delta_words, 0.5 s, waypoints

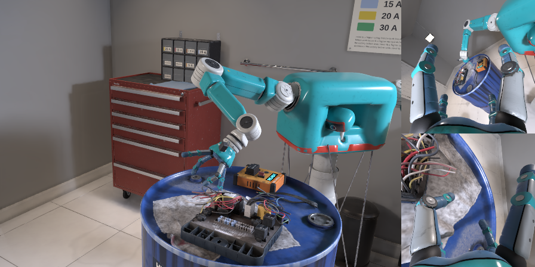R 16 456 1001, -68 67 -31, -43 -2 90, 66, tips 0 -40 123, 97 0 108, 0 40 123, -95 0 110. L 715 197 1095, -98 10 15, 14 -4 99, 126, tips 0 73 123, 73 0 123, 0 -73 123, -73 0 123. Camera 1397, 1 30 95, 100 -4 0

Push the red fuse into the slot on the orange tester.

R right 14 down 6 away 12 tipaway 0 close 1t500500500i500500500m500500500r497500497 L right 0 tipaway 0
